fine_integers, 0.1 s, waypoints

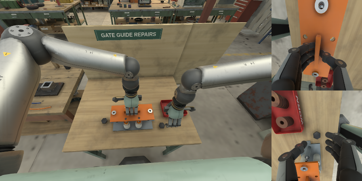R 362 -218 972, 0 0 -100, -100 1 0, 52, tips 0 -37 145, 23 33 147, 0 33 147, -23 33 147. L 418 1 990, -8 1 -100, 100 -1 -8, 6, tips 0 14 144, 23 -10 146, 0 -10 147, -23 -10 147. Base. Camera 132 -7 1523, 64 -4 -77, -6 -100 0
36230,-21796,97152,22119,-22281,-74,5173,0,-3691,14495,2303,3257,14672,0,3252,14666,-2303,3262,14675,41806,110,98995,-21781,-21643,757,613,0,1376,14441,2303,-1033,14646,0,-1007,14677,-2303,-991,14674,0,0,0

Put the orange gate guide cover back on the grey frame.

36276,-20848,94723,22251,-22214,-9,5063,0,-3492,14495,2303,3357,14672,0,3352,14666,-2303,3362,14675,41885,155,99194,-21772,-21659,691,0,0,-808,13310,2303,239,14085,0,360,14090,-2303,349,14098,0,11,-1
